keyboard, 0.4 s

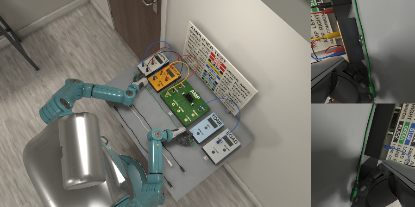R 185 1326 291, 69 53 -50, 59 0 81, 6, tips 15 32 124, 16 62 125, 6 44 75. L -107 1326 690, -32 53 78, -93 0 -38, 6, tips 15 -32 124, 16 -61 125, 7 -44 74. Base. Camera 1348, 0 93 36, 100 0 0

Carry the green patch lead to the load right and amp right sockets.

R> a4 f5 s5 e8 L> a6 f5 s1 q6
